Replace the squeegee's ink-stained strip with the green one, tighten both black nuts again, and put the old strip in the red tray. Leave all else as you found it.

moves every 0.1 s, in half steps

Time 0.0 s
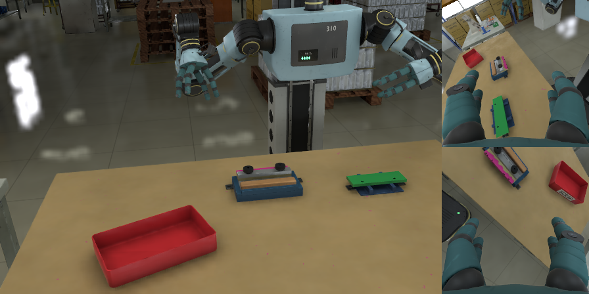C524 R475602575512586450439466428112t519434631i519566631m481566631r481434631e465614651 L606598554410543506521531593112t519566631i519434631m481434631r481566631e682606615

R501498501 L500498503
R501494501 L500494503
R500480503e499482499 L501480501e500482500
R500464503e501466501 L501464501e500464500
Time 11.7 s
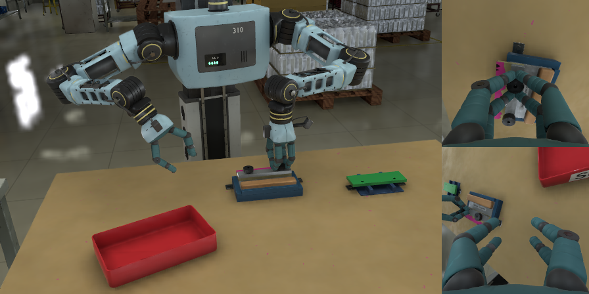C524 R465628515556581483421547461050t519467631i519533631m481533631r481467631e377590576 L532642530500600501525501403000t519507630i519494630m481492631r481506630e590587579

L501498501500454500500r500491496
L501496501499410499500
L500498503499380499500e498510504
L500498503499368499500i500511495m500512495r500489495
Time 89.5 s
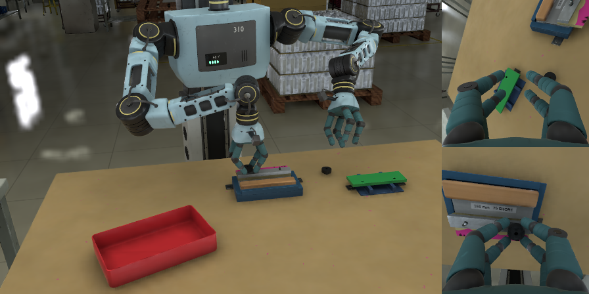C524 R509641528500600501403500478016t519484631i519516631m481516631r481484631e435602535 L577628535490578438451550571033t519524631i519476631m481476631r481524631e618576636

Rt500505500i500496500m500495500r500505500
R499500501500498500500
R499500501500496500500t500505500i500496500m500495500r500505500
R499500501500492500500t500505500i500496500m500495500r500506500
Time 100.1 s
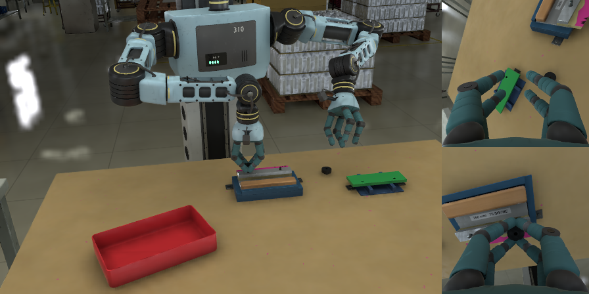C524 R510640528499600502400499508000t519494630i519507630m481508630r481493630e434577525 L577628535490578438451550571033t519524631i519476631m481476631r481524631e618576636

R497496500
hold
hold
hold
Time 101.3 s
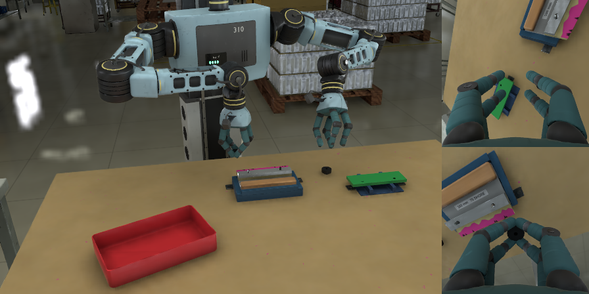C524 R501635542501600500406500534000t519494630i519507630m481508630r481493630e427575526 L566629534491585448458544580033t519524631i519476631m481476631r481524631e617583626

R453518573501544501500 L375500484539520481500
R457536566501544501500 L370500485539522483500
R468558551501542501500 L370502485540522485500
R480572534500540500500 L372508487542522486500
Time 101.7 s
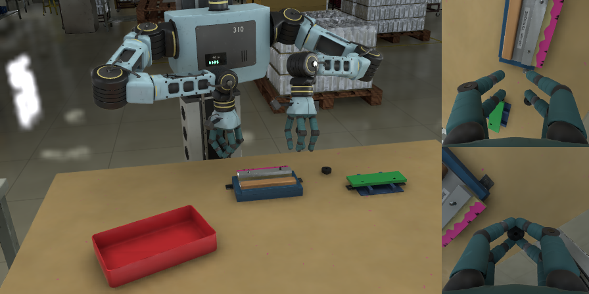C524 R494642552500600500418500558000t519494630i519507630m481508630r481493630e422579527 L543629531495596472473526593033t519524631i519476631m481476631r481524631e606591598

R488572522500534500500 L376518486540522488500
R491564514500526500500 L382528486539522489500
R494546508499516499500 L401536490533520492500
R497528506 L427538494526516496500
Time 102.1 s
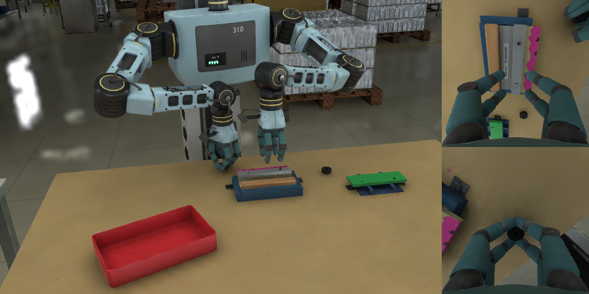C524 R493653554500600500428500569000t519494630i519507630m481508630r481493630e422586529 L524635529500600495486505599033t519524631i519476631m481476631r481524631e586592578

R498514504 L458528498514510498500
hold
hold
hold
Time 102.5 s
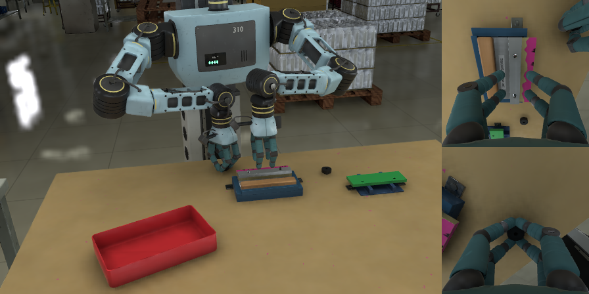C524 R493654554501600500428501570000t519494630i519507630m481508630r481494630e421587530 L520637529501600500489501599033t519524631i519476631m481476631r481524631e580593575

hold
hold
L501500501
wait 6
Rt500506497i500490495m500490496r500511495 L504512502501500501500
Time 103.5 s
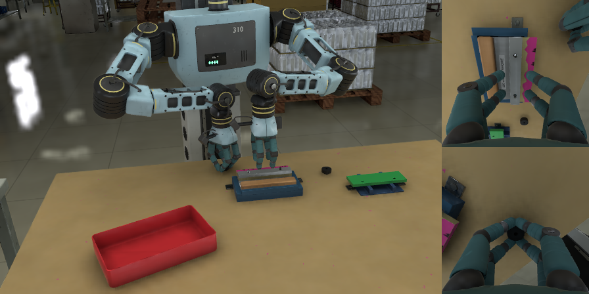C524 R493654554501600500428501570000t519494630i519507630m481508630r481494630e421587530 L520638529500600499489501599033t519524631i519476631m481476631r481524631e580593575

Rt500498499i500499498m500499498r500501498 L504524502
R501500501t499487500i500511500m500510500r500489500 L504534502
Rt499482501i500517501m500516501r500483501 L501534501
Rt500484501i500518501m500516501r500483500 L500526500500500500500
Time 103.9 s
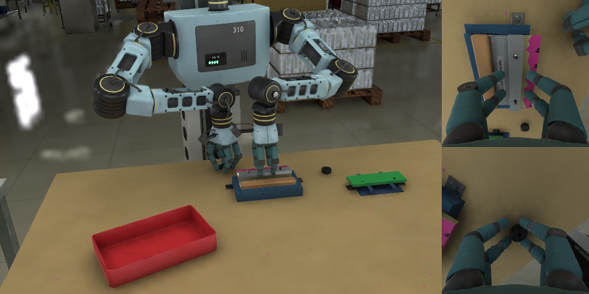C524 R493654554501600500428501570021t518480631i519517630m481518630r481482631e421587530 L521643528500600500489500599033t519524631i519476631m481476631r481524631e580595577

Rt500492501i500515501m500514501r500490501 L500520503
Ri500511500m500510500r500496500 L500510503
Rm500506500
hold
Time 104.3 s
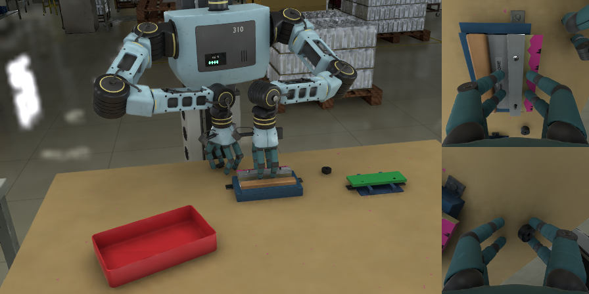C524 R493654554501600500428501570038t518475631i519530631m481529631r481476631e421587530 L521645529500600500489500599033t519524631i519476631m481476631r481524631e580596577

Ri500501500m500500501
Ri500497501
Ri500495500m500498500 Lr500501500
Ri500495500m500497500
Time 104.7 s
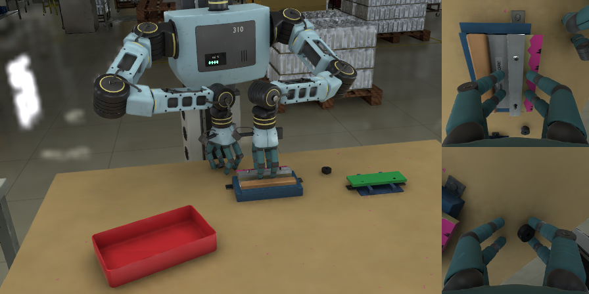C524 R493654554501600500428501570036t518475631i519528631m481529631r481476631e421587530 L521645529500600500489500599033t519524631i519476631m481476631r481524631e580596577

Ri500496500m500496500
Rm500496500
hold
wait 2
Ri500506501
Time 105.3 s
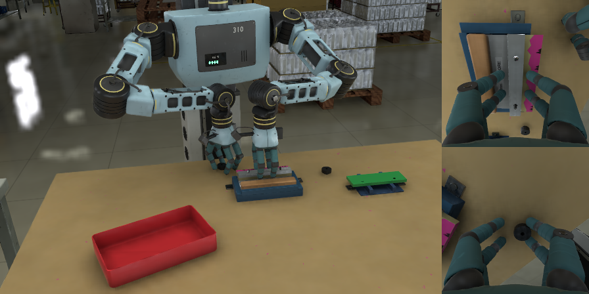C524 R493654554501600500428501570033t518475631i519525631m481525631r481476631e421587530 L521645529500600500489500599033t519524631i519476631m481476631r481524631e580596577

hold
Ri500506501
Ri500506501
Ri500506501
Ri500506501
Ri500506500
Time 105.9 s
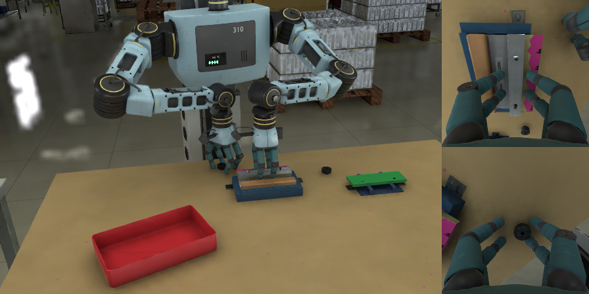C524 R493653554501600500428501570041t518475631i519532633m481525631r481476631e421587530 L521645529500600500489500599033t519524631i519476631m481476631r481524631e580596577

Ri500506500
Ri500506500
Ri500506500
Ri500506500
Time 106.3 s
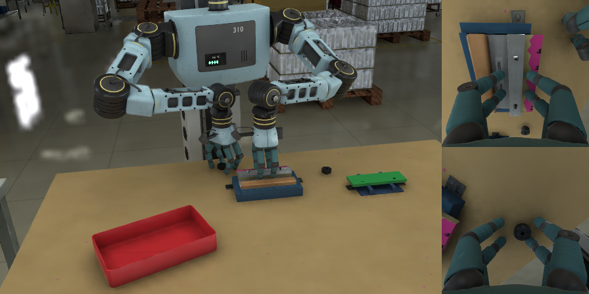C524 R493654554501600500428501570046t518475631i519538632m481525631r481476631e421587530 L521645529500600500489500599033t519524631i519476631m481476631r481524631e580596577

Ri500506500
Ri500506500
Rt500492500i500492499m500508500r500491500 Lt500495500i500505500m500505500r500496500
Rt500488500i500493498m500512500r500488500 L499500501r500495500
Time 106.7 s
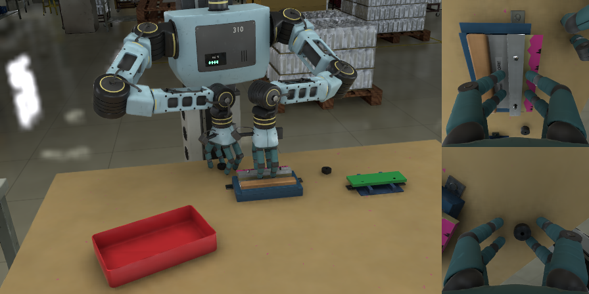C524 R493654554501600500428501570051t518471631i519539632m481528631r481472631e421587530 L521645529500600500489500599028t519522631i519478631m481478631r481523631e580596577

Ri500492498r500489500 Lt500495500i500505500m500505500
Ri500499499 L497500500t500495500i500505500m500505500r500495500
L499500501t500495500i500505500m500505500r500495500
Lt500501500i500505500m500505500r500495500
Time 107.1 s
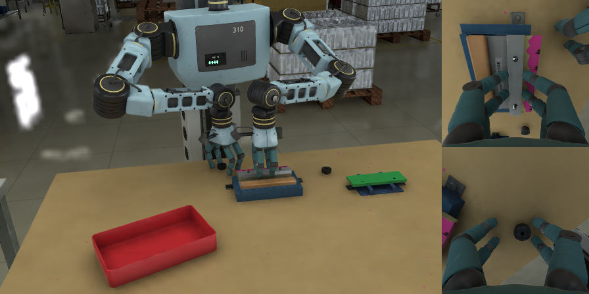C524 R493654554501600500428501570055t518464631i519535631m481536631r481464631e421587530 L521645529500600500490500599020t519518631i519482632m481482632r481519631e580596577

Ri500502501 Lt500497499i500505499m500504499r500496499
Lt500491497i500513495m500513495r500488496
Ri500501500 L500500503t500485494i500520490m500520490r500480491
L500490503t500485493i500523489m500523489r500477489
R501494501 L500480503t500485494i500522490m500522490r500478490
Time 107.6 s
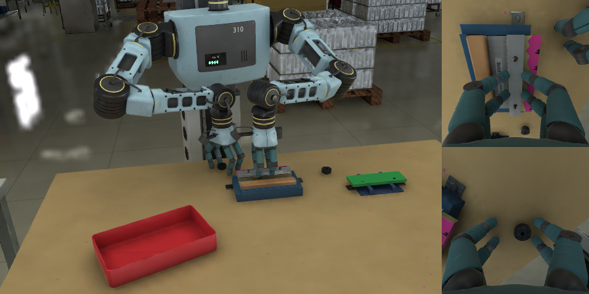C524 R493654554501600500428501570057t518464631i519537631m481536631r481464631e421587530 L521644529500600500490500599017t519517630i519484631m481484631r481517631e580596577

R504472502499504501500 L503468503
R509446498499512501500 L507466507t500486495
R517426490497524500500 L526468520
R529420482494534500500 L548474535
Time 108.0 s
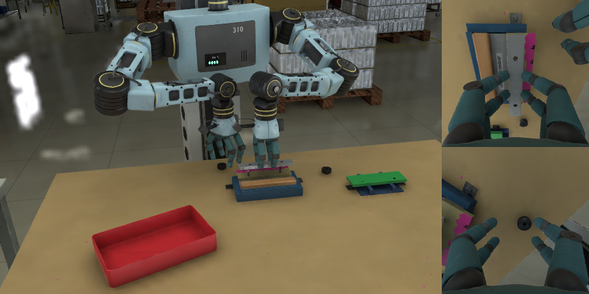C524 R494644553501600498435502576057t518464631i519537631m481536631r481464631e422584529 L523639530500600500489500599017t519517630i519484631m481484631r481517631e582595577

R547430468493542498500 L575484550
R562446458493546498500 L592492562
R570468450494546497500 L601496570
R573484444494546497500 L604498573e588484585
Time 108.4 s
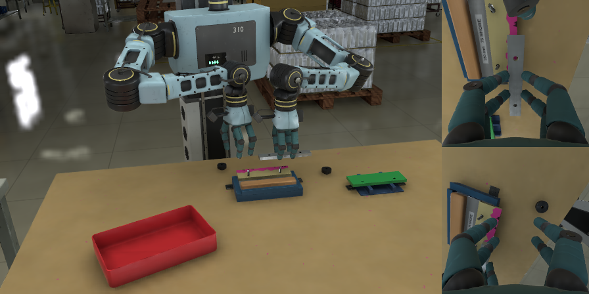C524 R505636545500600495458505591057t518464631i519537631m481536631r481464631e430581526 L539637541499600499489500599017t519517630i519484631m481484631r481517631e595594587

R575500443494544497500 L604498573501500499500
R574510441493544495500 L603500572
R565520449493540495500 L603502572
R552522459493534495500 L599512570
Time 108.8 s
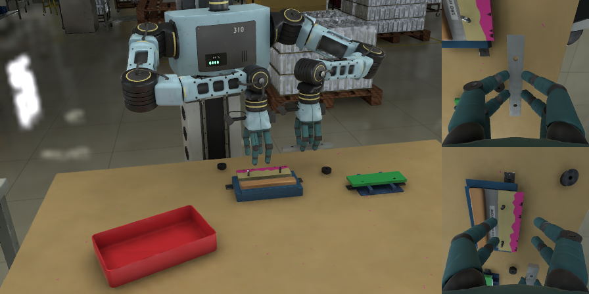C524 R518638535500600492483508598057t518464631i519537631m481536631r481463631e441582526 L557638553499600499490501599017t519517630i519484631m481484631r481517631e609590605

R531518475494520497500 L584538559
L564564547
L540574529
R497500500499500499500 L522566518
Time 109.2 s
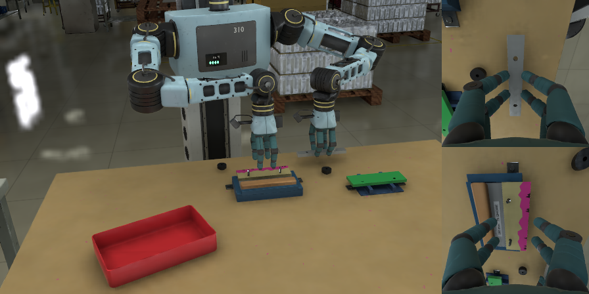C524 R521639533500600490489510599057t518464631i519537631m481536631r481464631e445583527 L568648560500600500490500599017t519517630i519484631m481484631r481517631e615588620

R497500500 L510548508
L504530504
L500514503
hold
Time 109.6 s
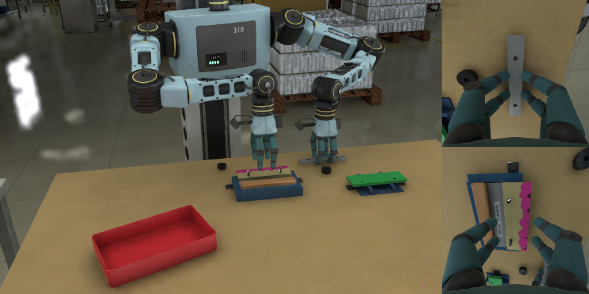C524 R521639532501599490489510599057t518464631i519537631m481536631r481464631e445583526 L569654561500600500490500599017t519517630i519484631m481484631r481517631e614589622

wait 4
R496498501 L496500501
hold
hold
hold
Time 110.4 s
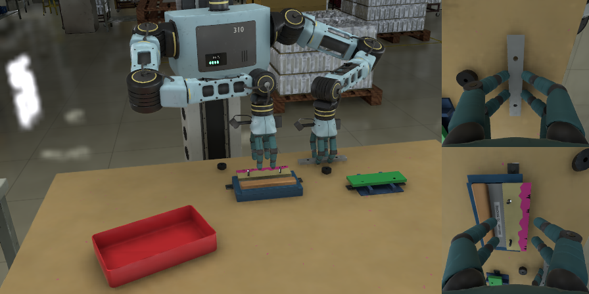C524 R521639532501599490489510599057t518464631i519537631m481536631r481464631e445583526 L569654561500600500489500599017t519517630i519484631m481484631r481517631e614589622

R497514500 Lt500490497i500517493m500517493r500484494
R496528498 Lt500497499i500506498m500506498r500494498
R496540498499502499500 Lt500501500i500499500m500499500r500501500
R497540500 L499494501t500503500i500497500m500497500r500503500
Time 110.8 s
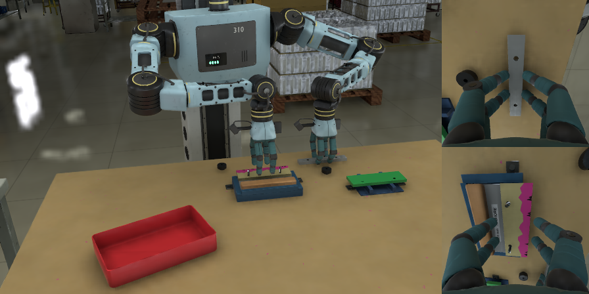C524 R520644532501599490489510599057t518464631i519537631m481536631r481464631e444585527 L568654561500600500490500599020t519519631i519483631m481483631r481519631e614589622

R499532501 L502472496499500499500t500504500i500495500m500495500r500504500
R499522501 L508444488t500517500i500481500m500481500r500517500
R499512501 L523426466497500500500t500518500i500480500m500480500r500519500
L540426442497500500500r500515500
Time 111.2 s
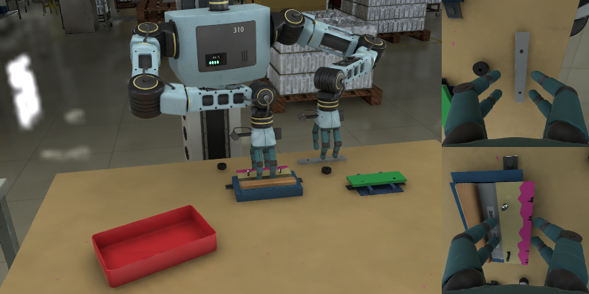C524 R520648532501599489490511599057t518464631i519537631m481536631r481464631e444587528 L571645558500600499489501599053t519535631i519466631m481466631r481534631e615587621

L555448418496500498500e498484462
L566472403496500498500i500497500m500497500
L572488394494500500500
L574496395493500498500
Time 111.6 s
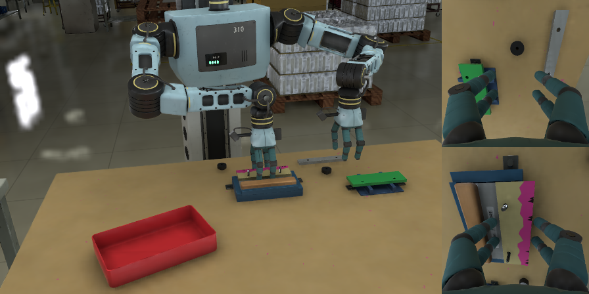C524 R520648532501599489490511599057t518464631i519537631m481536631r481464631e444587528 L583640540500600497489503599061t519538631i519461631m481461631r481538631e614585613

L573502396493500498500
L570508401493500498500
L558514415
L544518436494500497500
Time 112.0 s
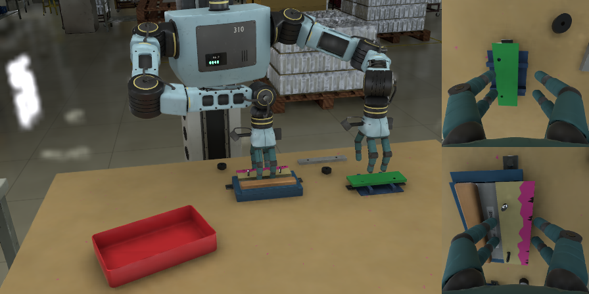C524 R520648532501599489490511599057t518464631i519537631m481536631r481464631e444587528 L595641524500600495489505599061t519538631i519461631m481461631r481539631e610586603

L526512463
L511506485
L503502497
hold
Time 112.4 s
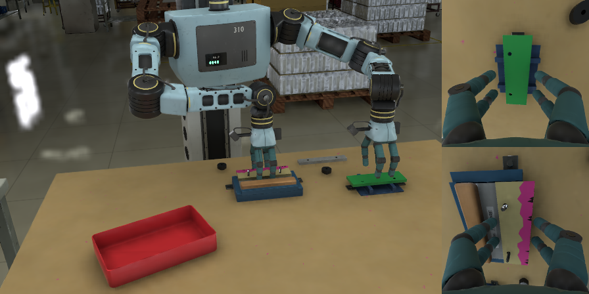C524 R520648532501599489490511599057t518464631i519537631m481536631r481464631e444587528 L597642520501600493490507599061t519538631i519461631m481461631r481539631e608587600

hold
R496500501t500505500i500495500m500495500r500505500
hold
Rt500505500i500495500m500495500r500505500
Rt500505500i500495500m500495500r500505500
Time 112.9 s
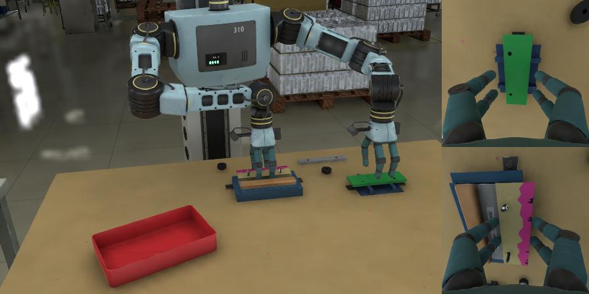C524 R520648532501599489490511599048t518468631i519532631m481532631r481468631e444587528 L597643520501600493490507599061t519538631i519461631m481461631r481539631e608587600

Rt500505500i500495500m500495500r500505500
Rt500501500i500499500m500498500r500502500
Rt500507498i500490498m500489497r500510498
R497498500t500513496i500481495m500480494r500519495
R497486500t500516496i500476493m500475493r500524493
